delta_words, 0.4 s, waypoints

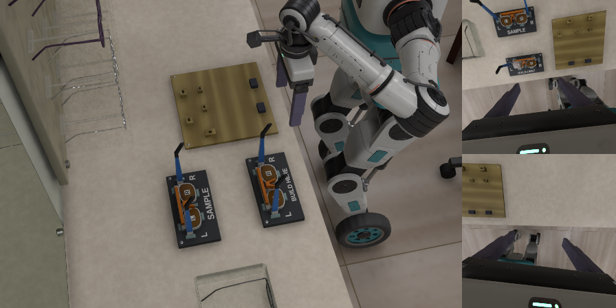R 49 1055 1400, 0 100 0, -9 0 100, 128. L 120 1058 866, -1 100 0, -21 0 98, 103. Base. Camera 1302, 0 83 56, 100 1 0

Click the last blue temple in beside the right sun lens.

R left 1 L right 8 down 2 away 2 tipright 1 open 24 B499500500
